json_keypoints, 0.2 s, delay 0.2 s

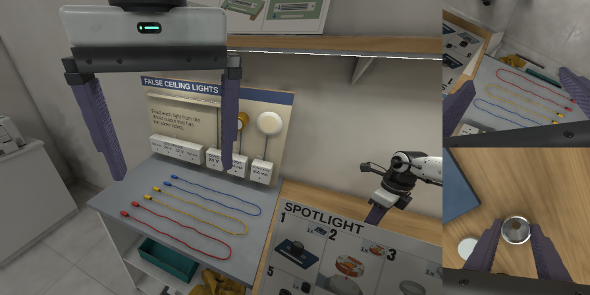R 489 -581 32, 0 0 -100, 37 -93 0, 44. L 372 13 444, 0 0 -100, 0 100 0, 128. Base. Camera 159 -14 595, 84 -14 -52, -16 -99 0
{"right": {"points": [488.8, -580.8, 152.4, 477.1, -551.5, 32.3, 500.8, -610.4, 32.4]}, "left": {"points": [371.9, 13.2, 564.3, 371.8, 87.2, 444.4, 371.9, -60.8, 444.3]}, "base": [0.0, 0.0, 0.000]}

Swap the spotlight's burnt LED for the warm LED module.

{"right": {"points": [489.1, -580.3, 170.5, 479.2, -555.4, 50.5, 499.3, -605.5, 50.6]}, "base": [-0.1, 0.0, 0.000]}
